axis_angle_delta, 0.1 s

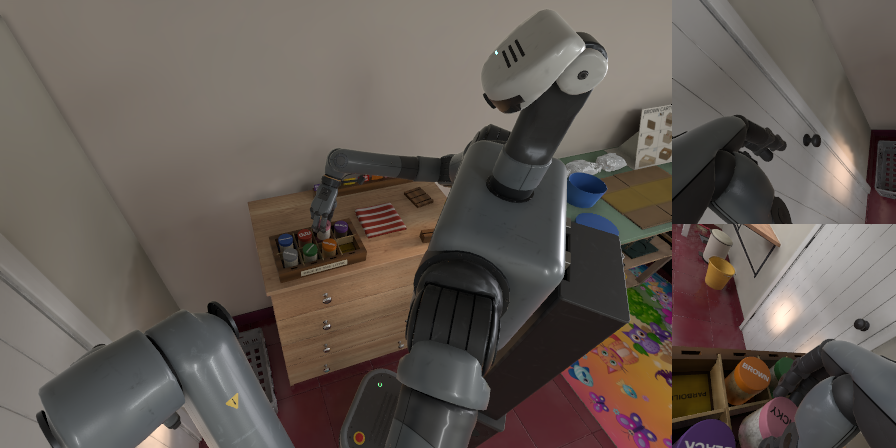R 485 -219 107, 5 3 -100, -1 100 2, 39, tips 17 15 124, 26 69 125, 6 72 125, -14 43 56. L 397 457 457, 0 0 -100, -100 0 0, 96, tips 17 13 122, 29 -106 123, 6 -107 125, -18 -107 121. Base. Camera 116 473 920, 30 -63 -72, -89 -45 2

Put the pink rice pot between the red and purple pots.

right position: 0.1 0.0 -1.8; rotation: -0.77 -0.30 -0.57 0.1; gripper: 2.5; thumb: 0.1 1.4 -0.2; index: -0.1 -0.6 -0.1; middle: 0.0 -0.9 -0.2; ring: 0.0 0.0 0.0
left position: 0.1 0.0 0.0
